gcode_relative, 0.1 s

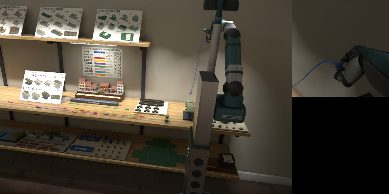R -54 668 617, -4 27 -96, -14 95 27, 0, tips 18 36 106, 19 57 108, 6 44 63. Base. Camera -282 -1367 822, -13 93 -35, 99 15 4

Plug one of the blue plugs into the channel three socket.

G91 G1 X7.3 Y-9.8 Z18.9 A0.8 B0.2 C-0.4 S0.0
M100 (index) 0.2 -0.3 -1.6
M100 (middle) 0.0 1.0 -1.8
